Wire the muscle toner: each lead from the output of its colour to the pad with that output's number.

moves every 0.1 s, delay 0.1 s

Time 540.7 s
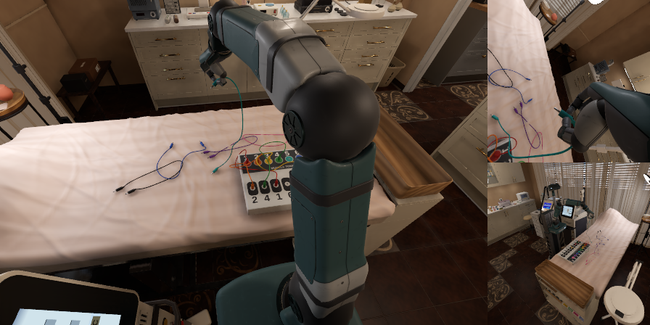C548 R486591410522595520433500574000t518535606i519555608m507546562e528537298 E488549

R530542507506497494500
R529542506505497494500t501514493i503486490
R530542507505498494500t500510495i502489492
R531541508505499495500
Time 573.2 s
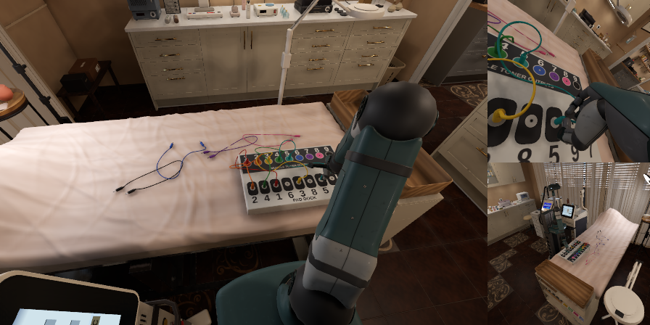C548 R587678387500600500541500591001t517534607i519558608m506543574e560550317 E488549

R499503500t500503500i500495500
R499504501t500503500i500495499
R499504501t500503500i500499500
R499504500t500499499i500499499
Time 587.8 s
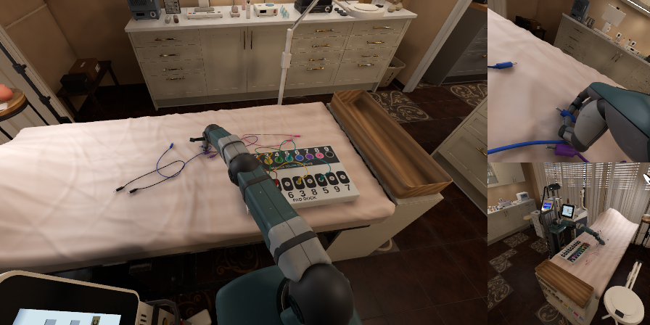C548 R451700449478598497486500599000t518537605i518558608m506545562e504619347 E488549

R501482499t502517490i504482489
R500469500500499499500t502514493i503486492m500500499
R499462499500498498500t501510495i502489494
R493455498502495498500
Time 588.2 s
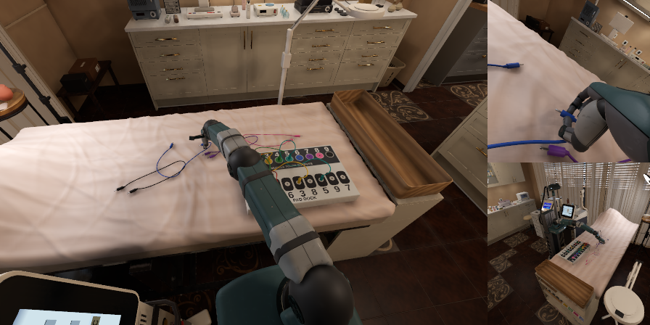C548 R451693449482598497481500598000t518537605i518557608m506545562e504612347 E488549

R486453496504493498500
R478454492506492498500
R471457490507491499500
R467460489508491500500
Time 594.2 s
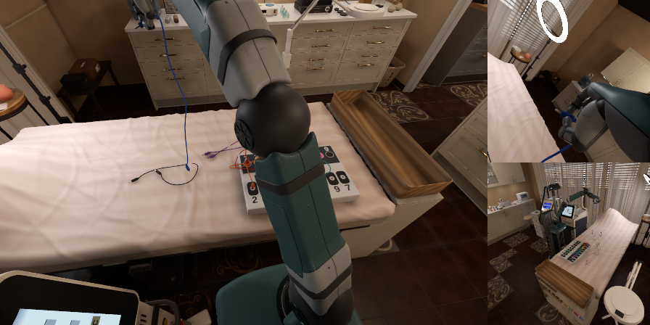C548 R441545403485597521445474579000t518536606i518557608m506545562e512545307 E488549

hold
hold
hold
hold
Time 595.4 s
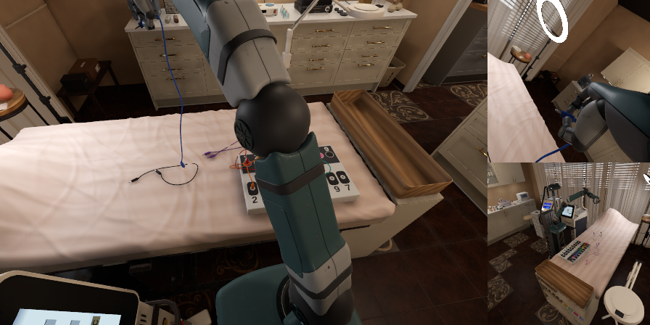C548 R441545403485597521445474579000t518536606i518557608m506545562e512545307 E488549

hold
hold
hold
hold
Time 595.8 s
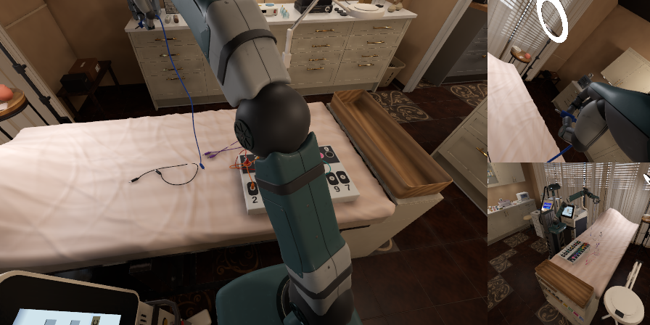C548 R441545403485597521445474579000t518536606i518557608m506545562e512545307 E488549

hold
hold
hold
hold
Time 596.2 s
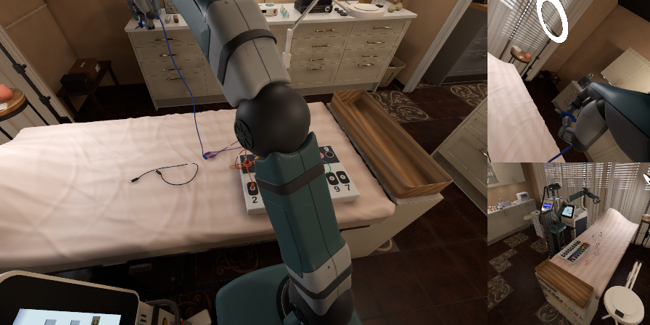C548 R441545403485597521445474579000t518536606i518557608m506545562e512545307 E488549

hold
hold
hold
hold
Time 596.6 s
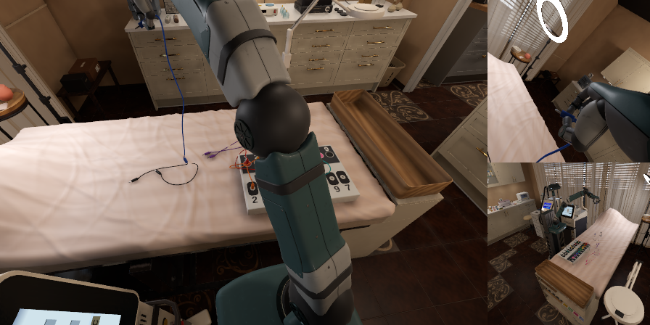C548 R441545403485597521445474579000t518536606i518557608m506545562e512545307 E488549

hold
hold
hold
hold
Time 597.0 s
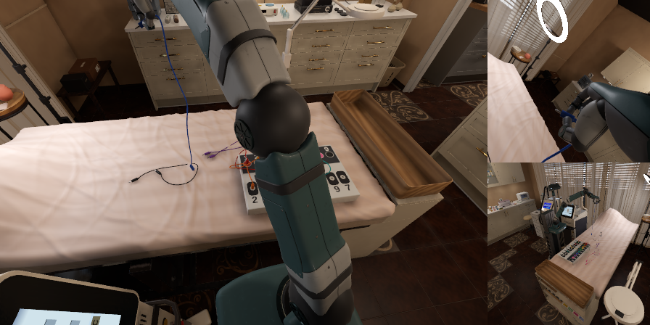C548 R441545403485597521445474579000t518536606i518557608m506545562e512545307 E488549

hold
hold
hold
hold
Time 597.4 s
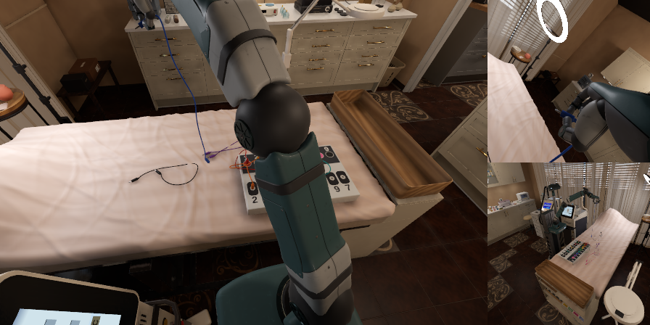C548 R441545403485597521445474579000t518536606i518557608m506545562e512545307 E488549

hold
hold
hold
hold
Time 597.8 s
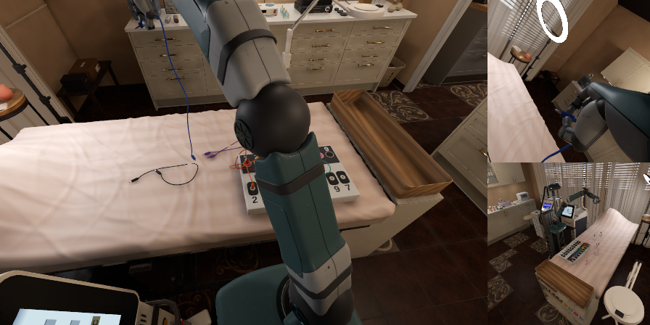C548 R441545403485597521445474579000t518536606i518557608m506545562e512545307 E488549

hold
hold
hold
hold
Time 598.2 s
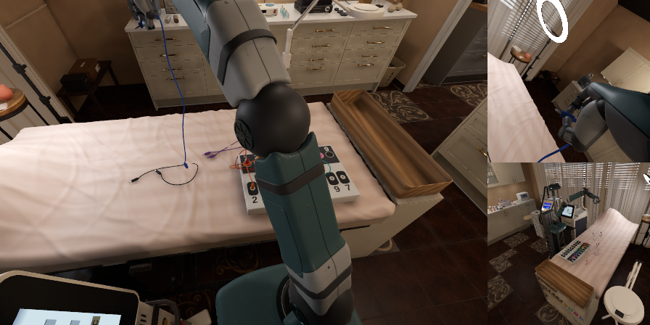C548 R441545403485597521445474579000t518536606i518557608m506545562e512545307 E488549

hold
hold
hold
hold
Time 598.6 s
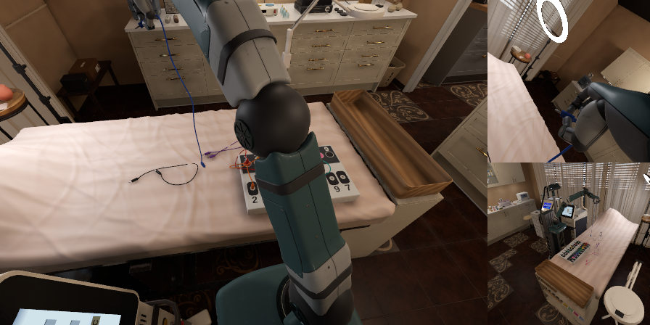C548 R441545403485597521445474579000t518536606i518557608m506545562e512545307 E488549

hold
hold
R502507500498499497500
R504516501496498495500
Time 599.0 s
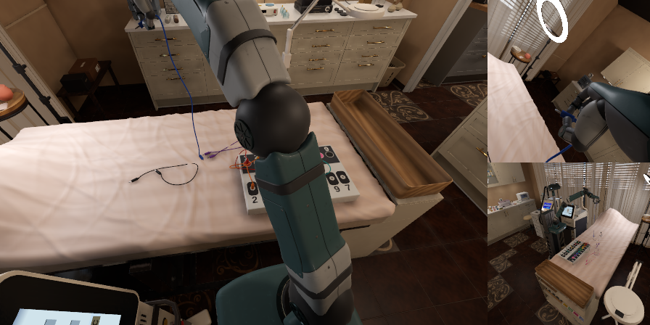C548 R441545403485597521445474579000t518536606i518557608m506545562e512545307 E488549

R510524502495498492500
R517529503494497489500
R528530504494497488500
R537531507496498489500
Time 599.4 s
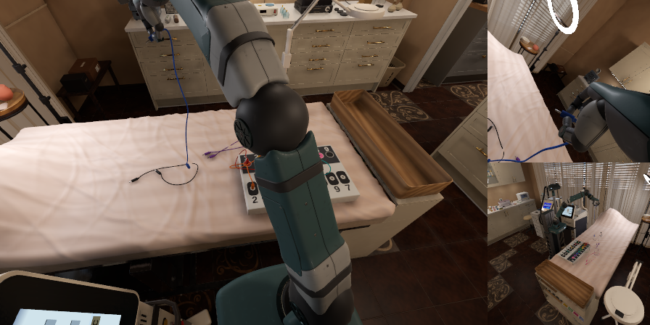C548 R446555404496599515440486579000t518536606i518557608m506545562e512546309 E488549

R544530507499498491500t502512494i502488493
R545529506501498492500t502514492i503486491
R543530506502497492500t503516491i504484490
R541532508503497493500t503518489i504482488
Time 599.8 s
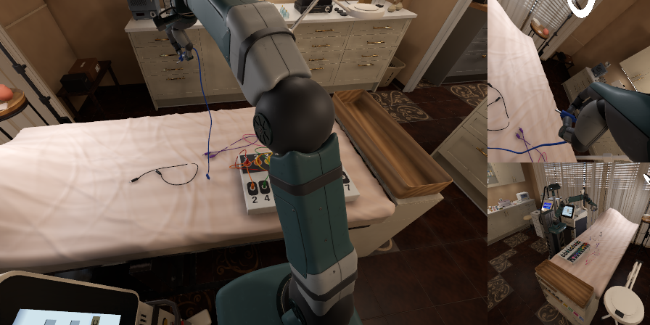C548 R463568406510599512437497577000t518536606i518557608m506545562e519542305 E488549

R540535507504497493500t503520487i504481486
R538537506504497494500t503522485i505479484
R535539506504498494500
R533541506504497494500t503521487i504480486
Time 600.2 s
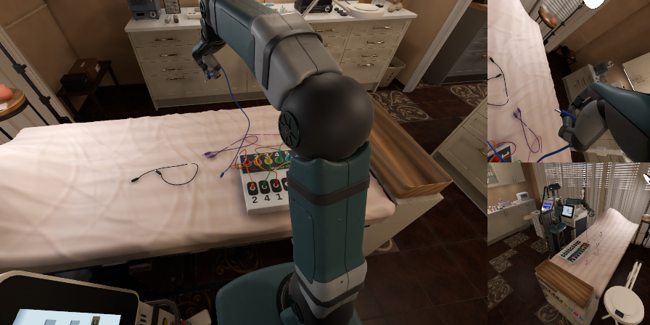C548 R480583409519596518433499574000t518537605i519557608m506545562e526538299 E488549

R533543505505497494500t503519489i504482488
R532544505505498495500t503519488
R531543506505498495500t503517490i504483489
R532543507505499495500i504484490
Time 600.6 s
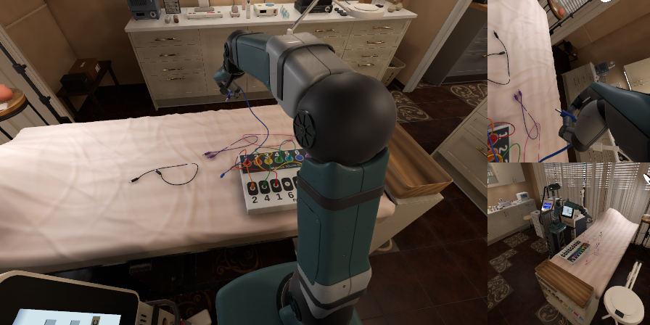C548 R494602412527593526430500572000t518537606i518557608m506545562e529537297 E488549

R534541508505500495500t502513493i503487492m500501499
R536538509505500495500t502511494i503488493
R538536510505501495500i503489494
R539535512504502495500t502513493i503487493
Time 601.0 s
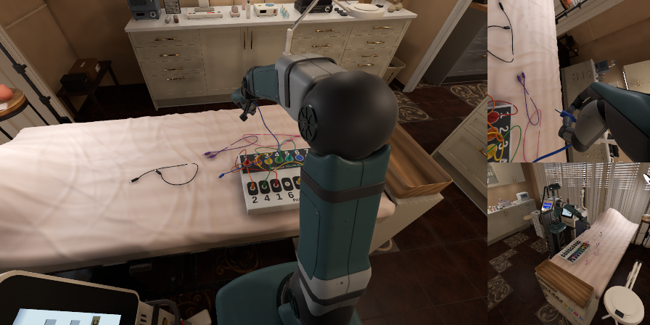C548 R508619415533588533430500571000t518536606i518557608m506546562e531538300 E488549

R541532513504503495500t501512494i501488493m500499501
R542530514504503496500
R543530515504504496500t502514492i503486492
R543529516504504496500t503517490i504484490
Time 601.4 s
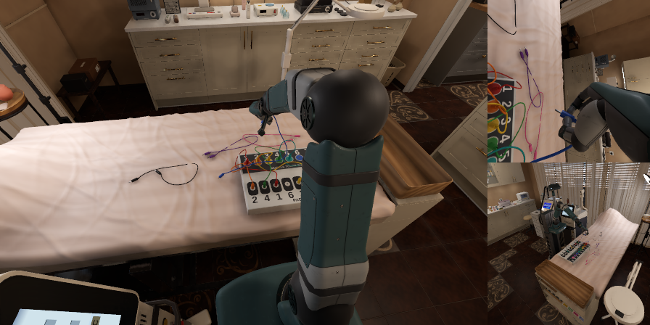C548 R525634421541584537433500574000t518536606i518557608m506545562e534541308 E488549

R543529515504504495500t503519488i504482488
R543529514504503495500t503521486i504481486
R543529515504504495500t503522484i505479484
R543529515504504495500
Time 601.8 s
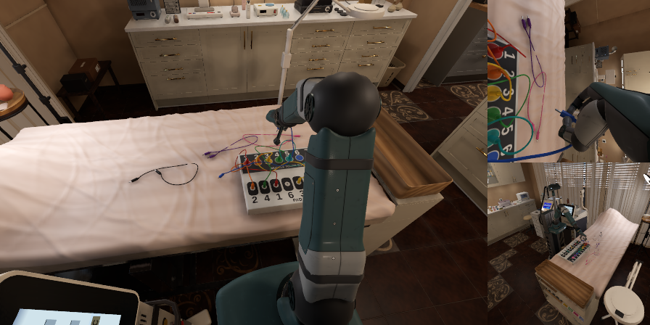C548 R544646428548579539437500578000t518537606i518557608m506545563e539547318 E488549

R543530512503503494500t504522485
R542531507502502493500
R537531496501500492500
R530531484500498490500
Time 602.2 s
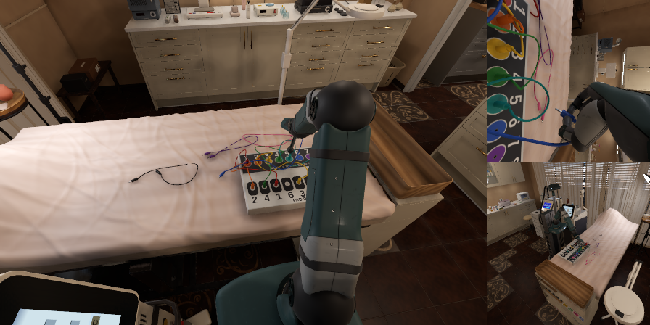C548 R562659433556573540441502580000t518537606i518557608m506545563e545556328 E488549

R519527476499496490500t503521486i505480486
R509523474498495491500t502517489i504483489m500501499
R504520481498497494500t502513492i503487492m500501498
R502517491498499497500t501512494i503488493
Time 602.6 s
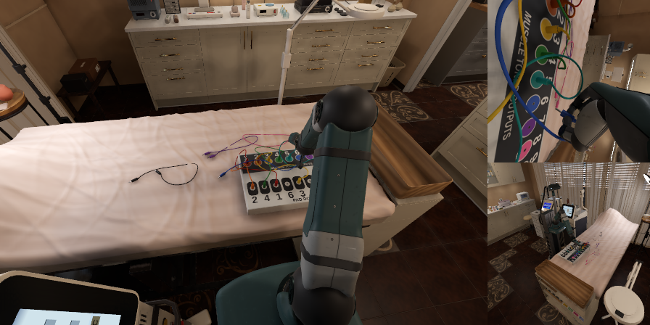C548 R571671424564565542438511577000t518537606i518557608m506545562e549559331 E488549

R501510497t501514492i503485491m500499500
R500504499500500500500t501511494i503489493m500500501
Rm500500501
Rm500500501
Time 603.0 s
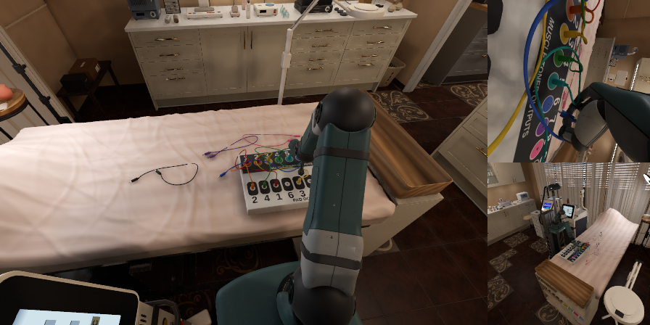C548 R572676422565564542437514576000t518536606i520557608m506545561e549561333 E488549

Ri496490494
hold
hold
hold
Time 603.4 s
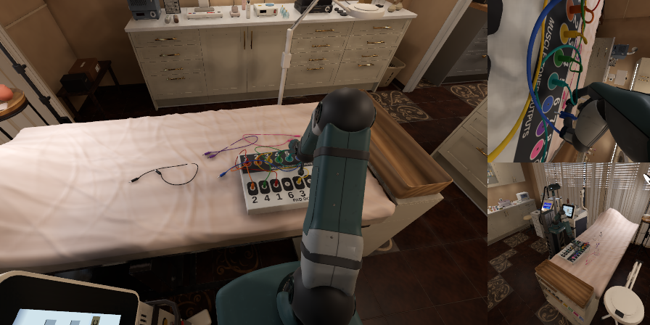C548 R572676422565564542437514577000t516537606i522557608m506545562e549561333 E488549

hold
hold
R499502500501502502500
R498504500502503505500
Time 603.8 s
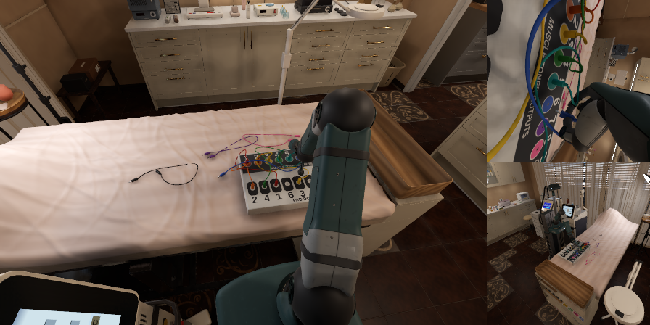C548 R572676422565564542437514576000t517536606i521557608m506545562e549561333 E488549

R498505500502504506500
R498505499502505506500
R498505499502504506500
R498505500502504505500
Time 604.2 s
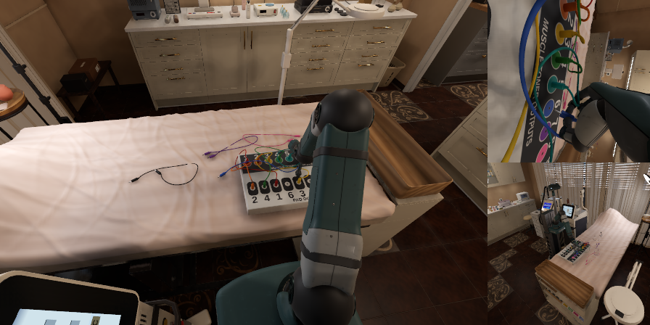C548 R571678422562568540441506581000t517536606i521557608m506545562e550562334 E488549

R499506502502503504500
R500506504502502503500
R501505505
R502505504
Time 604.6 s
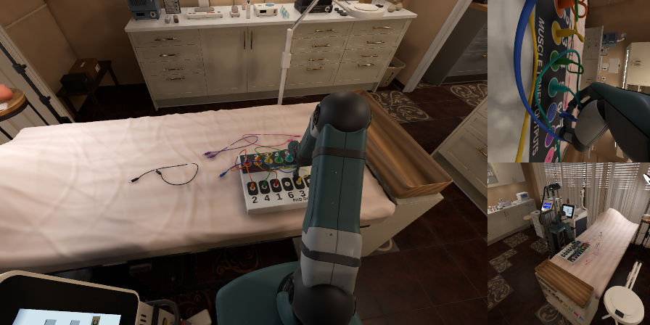C548 R570680422559571539445500583000t517536606i521557608m506545562e550564335 E488549

R501503503500500500500
hold
hold
hold
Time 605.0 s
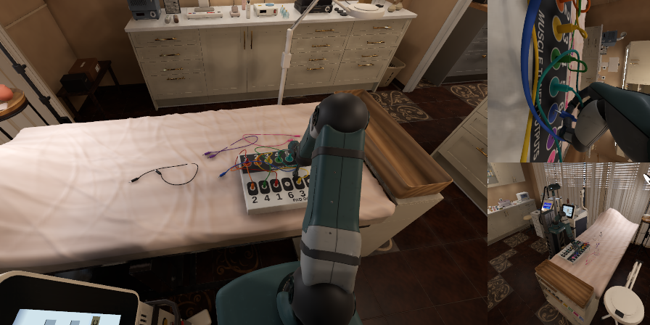C548 R571682424559571539445500584000t517536606i521557608m506545562e550566336 E488549

R501499500
R502498500
R504498500500501500500
R505500500
R504501501
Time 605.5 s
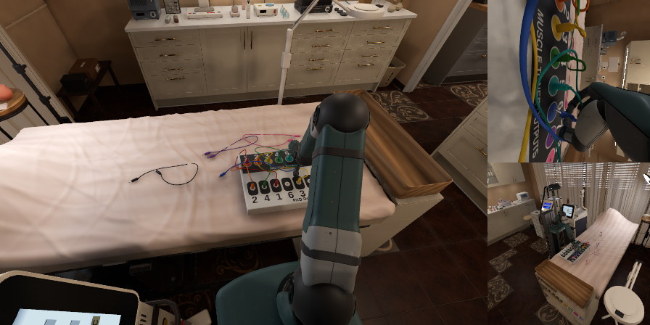C548 R572681424559571538446500584000t517536606i521557608m506545562e551566336 E488549

R502502500
R500502500
R500502499
hold
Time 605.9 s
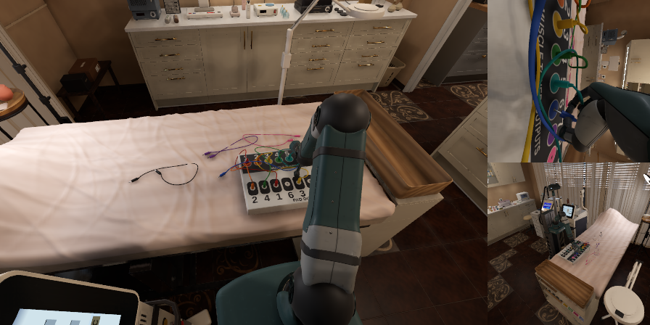C548 R573682424560571538446500584000t517536606i521557608m506545562e551566336 E488549

R500501500
hold
hold
R500502500t502510495i500490495
R500503501t502508496i500492496
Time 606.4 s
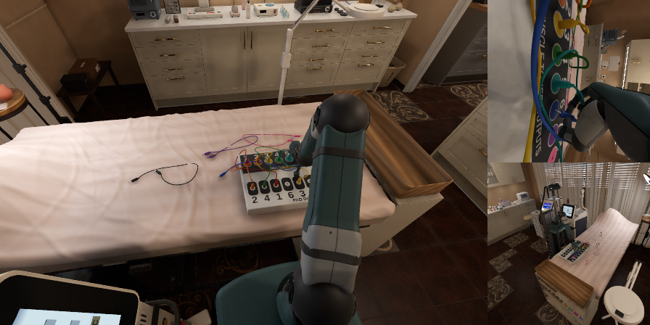C548 R572682424560571538446500584000t517536606i521557608m506545562e551566337 E488549

R499502499501499499500t501506497i499493497
R497500497502498497500t501505498i499495497
R496499495502497497500
R496499495502497497500
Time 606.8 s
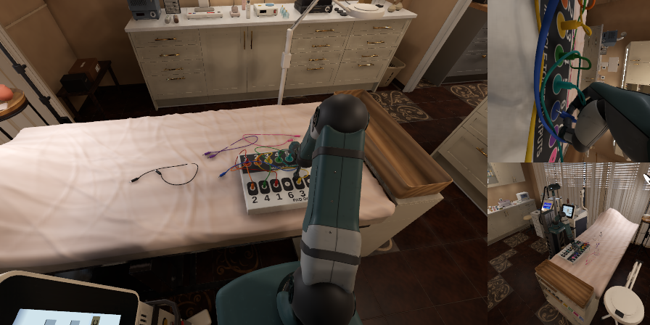C548 R572683424560569540445500583000t516536606i518557608m506545562e551567337 E488549

R496499496502497497500
R496500496502498497500
R497500497
hold
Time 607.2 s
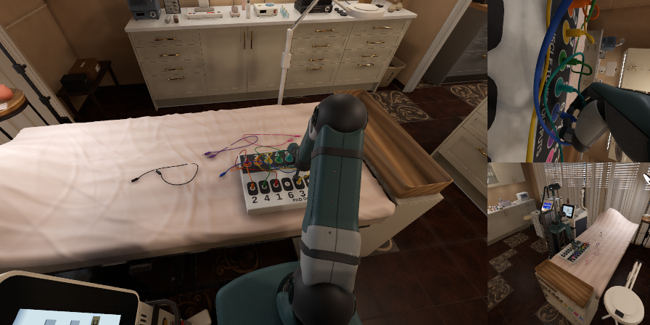C548 R570682422562565544442500581001t516536607i518558608m506545562e550566337 E488549

hold
Rt501505498
Rm500500501
Ri501495498
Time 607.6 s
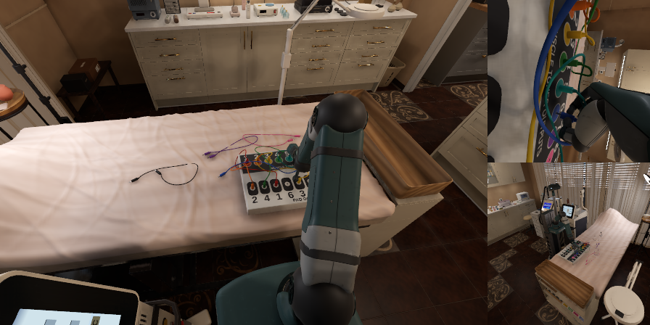C548 R570682422562565545442500581001t517536607i518558608m506545562e550566337 E488549

hold
hold
R499501499t501506497i501493496m500499501
R498501498500499499500t503514493i503486492m500499502
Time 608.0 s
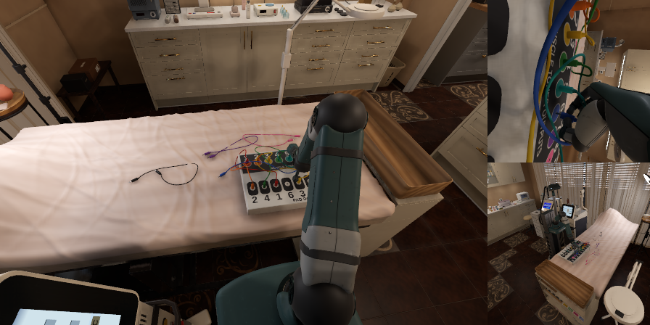C548 R570682422562565545442500581001t517536607i518558609m506545563e550566337 E488549

R498503499t504521487i505480486
R499504499500500500500t504523484i505477483m500501500
R499505499
R499506499m500500498
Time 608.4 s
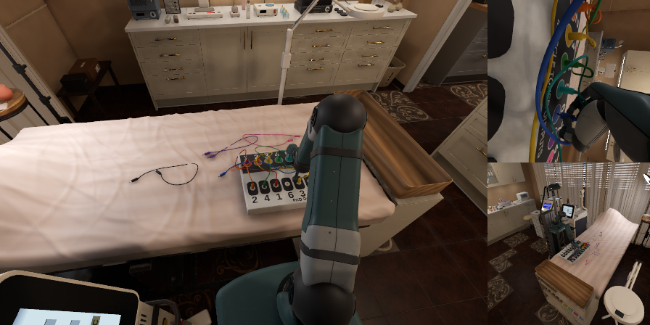C548 R570682422562564545441500581000t517537606i518558609m506545565e550567337 E488549

hold
R500503499m500500499
hold
hold
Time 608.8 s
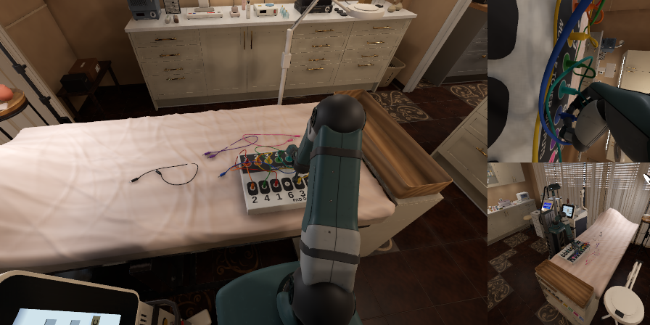C548 R570683422562564545441500581000t517537606i518558609m506545563e550567338 E488549

R500502499i505477483
R500501499t503516489i503483488m500499502
R500500500500500500500t502504497i501495495m500500506
Rt501494500i499505499m500497509
R501497500497502504500t501492501i499507499m500499508
R501494500495505508500t501492501i499507500m500500507
